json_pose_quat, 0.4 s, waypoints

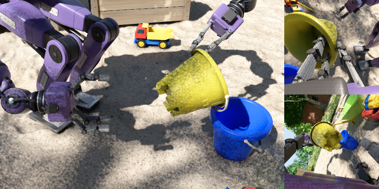R 487 -235 372, 81 58 -5, 5 -16 -99, 128. L 622 62 445, -31 -78 -55, -86 -2 51, 27. Camera 880 -706 796, -43 71 -55, 85 52 1
{"right": {"position": [0.487, -0.235, 0.372], "rotation": [0.586, -0.668, 0.280, -0.364], "gripper": 0.128}, "left": {"position": [0.622, 0.062, 0.445], "rotation": [0.458, 0.704, -0.528, 0.125], "gripper": 0.027}}

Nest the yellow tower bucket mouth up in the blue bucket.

{"right": {"position": [0.473, -0.259, 0.375], "rotation": [0.586, -0.668, 0.279, -0.365]}, "left": {"position": [0.650, 0.094, 0.455], "rotation": [0.346, 0.692, -0.620, 0.131], "gripper": 0.022}}
